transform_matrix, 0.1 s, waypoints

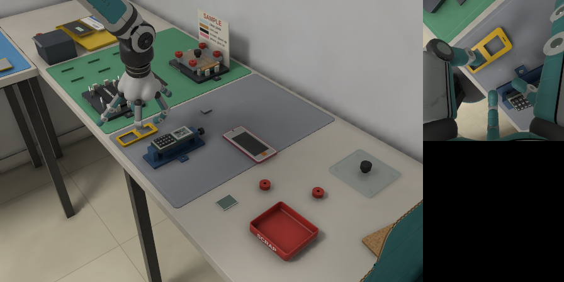R 453 422 75, -6 14 -99, 41 -90 -16, 61, tips 0 -38 140, 105 -34 136, 23 30 140, -23 31 140, -104 -34 137. Camera 464 -504 706, 14 77 -62, 98 -21 -3
matrix: 0.908 0.415 -0.064 0.453 0.420 -0.896 0.143 0.422 0.002 -0.157 -0.988 0.075; gripper: 0.061; thumb: 0.000 -0.038 0.140; index: 0.105 -0.034 0.136; middle: 0.023 0.030 0.140; ring: -0.023 0.031 0.140; little: -0.104 -0.034 0.137

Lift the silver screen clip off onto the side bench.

matrix: 0.908 0.413 -0.078 0.475 0.420 -0.891 0.171 0.407 0.001 -0.187 -0.982 0.079; gripper: 0.060; thumb: 0.000 -0.037 0.140; index: 0.112 -0.037 0.129; middle: 0.023 0.030 0.141; little: -0.108 -0.035 0.133
